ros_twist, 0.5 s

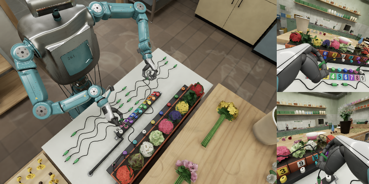R 618 -95 1016, 68 38 -63, 63 -75 23, 2, tips 18 34 106, 18 57 108, 7 45 62. L 536 207 1014, 23 -80 -55, -97 -26 -3, 1, tips 18 -35 106, 19 -58 108, 7 -45 63. Base. Camera 875 -326 1945, -30 40 -87, 74 67 5

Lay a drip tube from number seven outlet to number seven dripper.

right_twist: {linear: {x: 0.150, y: -0.112, z: 0.018}, angular: {x: 0.45, y: -0.36, z: -0.42}}
right_gripper: {position: 0.000}
right_thumb: {thumb_x: 0.000, thumb_y: 0.000, thumb_z: 0.000}
right_index: {index_x: 0.000, index_y: 0.000, index_z: 0.000}
right_middle: {middle_x: 0.000, middle_y: 0.000, middle_z: 0.000}
left_twist: {linear: {x: 0.092, y: -0.198, z: 0.018}, angular: {x: -0.60, y: -0.09, z: 0.14}}
left_gripper: {position: 0.000}
left_thumb: {thumb_x: 0.001, thumb_y: 0.002, thumb_z: 0.001}
left_index: {index_x: -0.001, index_y: 0.000, index_z: -0.004}
left_middle: {middle_x: 0.000, middle_y: 0.000, middle_z: 0.000}
cmd_vel: {linear: {x: 0.000, y: 0.000}, angular: {z: 0.000}}
